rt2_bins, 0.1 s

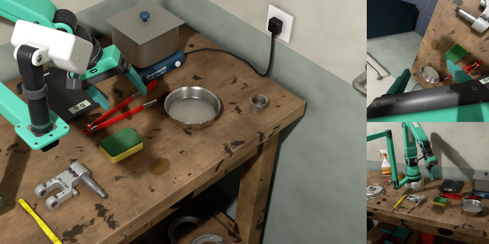R 306 -278 221, 39 -35 -85, -58 63 -52, 92. Camera -313 -1121 1124, 50 53 -69, 74 -68 2

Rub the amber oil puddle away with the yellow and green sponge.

0 128 138 111 143 123 107 42
